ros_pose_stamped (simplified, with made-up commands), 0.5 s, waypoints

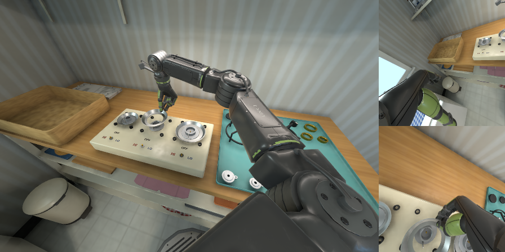R 600 -196 991, -24 46 -85, 40 -75 -52, 0, tips 14 41 124, 23 51 125, 6 52 124, -10 43 56, -22 42 51. L 304 389 1289, 0 0 -100, -100 0 0, 96, tips 15 12 123, 21 -106 124, 4 -106 125, -13 -107 122, -28 -104 102. Base. Head -32 43. Camera 92 -42 1358, 62 -38 -68, -52 -85 0
right_pose: {position: {x: 0.6003, y: -0.1958, z: 0.9906}, orientation: {x: -0.934, y: -0.231, z: 0.062, w: 0.264}}
right_gripper: {position: 0.0000}
right_thumb: {thumb_x: 0.0145, thumb_y: 0.0414, thumb_z: 0.1237}
right_index: {index_x: 0.0230, index_y: 0.0509, index_z: 0.1248}
right_middle: {middle_x: 0.0059, middle_y: 0.0516, middle_z: 0.1238}
right_ring: {ring_x: -0.0100, ring_y: 0.0431, ring_z: 0.0556}
right_little: {little_x: -0.0218, little_y: 0.0419, little_z: 0.0510}
left_pose: {position: {x: 0.3043, y: 0.3890, z: 1.2887}, orientation: {x: 0.707, y: -0.707, z: 0.000, w: 0.001}}
left_gripper: {position: 0.0960}
left_thumb: {thumb_x: 0.0150, thumb_y: 0.0120, thumb_z: 0.1231}
left_index: {index_x: 0.0211, index_y: -0.1056, index_z: 0.1242}
left_middle: {middle_x: 0.0040, middle_y: -0.1062, middle_z: 0.1253}
left_ring: {ring_x: -0.0126, ring_y: -0.1069, ring_z: 0.1215}
left_little: {little_x: -0.0281, little_y: -0.1044, little_z: 0.1022}
base: {forward: 0.0000, left: 0.0000, turn_left: 0.000}
head: {pan: -0.550, tilt: 0.750}

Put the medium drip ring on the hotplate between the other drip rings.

right_pose: {position: {x: 0.6020, y: -0.1949, z: 0.9564}, orientation: {x: -0.934, y: -0.233, z: 0.057, w: 0.265}}
right_thumb: {thumb_x: 0.0218, thumb_y: 0.0842, thumb_z: 0.0962}
right_index: {index_x: 0.0174, index_y: 0.0284, index_z: 0.1118}
right_middle: {middle_x: 0.0045, middle_y: 0.0333, middle_z: 0.1120}
right_ring: {ring_x: -0.0101, ring_y: 0.0429, ring_z: 0.0556}
right_little: {little_x: -0.0213, little_y: 0.0414, little_z: 0.0514}
left_pose: {position: {x: 0.3045, y: 0.3888, z: 1.2887}, orientation: {x: 0.707, y: -0.707, z: 0.000, w: 0.001}}
